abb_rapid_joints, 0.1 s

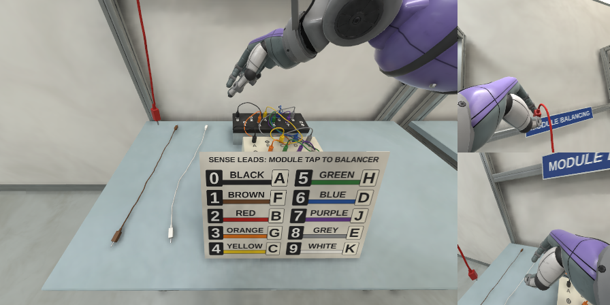R joints 121 48 -80 116 -100 55 -95, 491 -7 366, -5 64 -76, 100 7 0, 16, tips 15 25 124, 15 68 125, 6 44 74, -10 40 66. L joints 150 35 -59 69 86 -66 44, 519 107 779, 48 -65 -59, -77 1 -64, 2, tips 15 -34 124, 16 -57 125, 6 -45 62, -10 -43 56. Torso joints 471. Base. Head 0 46. Camera 148 0 511, 70 0 -72, 0 -100 0
T_ROB_R: MoveAbsJ [121.4,48.0,-80.2,116.2,-100.2,55.4,-94.7], vmax, fine, tool0;
T_ROB_R: g_MoveTo 15.8;
T_ROB_R: Set_thumb [15.1,25.3,123.8];
T_ROB_R: Set_index [15.3,68.4,125.1];
T_ROB_R: Set_middle [6.4,43.8,74.0];
T_ROB_R: Set_ring [-9.8,40.4,65.9];
T_ROB_L: MoveAbsJ [149.6,35.1,-58.6,69.0,86.3,-66.4,44.1], vmax, fine, tool0;
T_ROB_L: g_MoveTo 1.8;
T_ROB_L: Set_thumb [15.4,-34.3,124.0];
T_ROB_L: Set_index [16.2,-56.9,125.5];
T_ROB_L: Set_middle [6.3,-45.3,62.4];
T_ROB_L: Set_ring [-9.9,-43.3,55.7];
Set_torso [471.2];
Set_base [0.0,0.0,0.0];
Set_head [0.0,45.8];

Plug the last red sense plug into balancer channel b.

T_ROB_R: MoveAbsJ [121.3,47.3,-80.1,115.7,-99.9,55.2,-95.5], vmax, fine, tool0;
T_ROB_R: Set_thumb [15.2,25.3,123.8];
T_ROB_R: Set_index [15.2,68.5,125.0];
T_ROB_R: Set_middle [6.2,42.9,73.4];
T_ROB_R: Set_ring [-9.8,40.4,65.4];
T_ROB_L: MoveAbsJ [152.0,31.9,-58.1,62.6,86.2,-67.7,41.4], vmax, fine, tool0;
T_ROB_L: g_MoveTo 0.0;
T_ROB_L: Set_thumb [17.2,-48.3,119.6];
T_ROB_L: Set_index [18.8,-43.6,120.1];
T_ROB_L: Set_middle [6.3,-45.3,62.2];
T_ROB_L: Set_ring [-9.9,-43.3,55.8];
Set_base [0.1,-0.1,0.0];
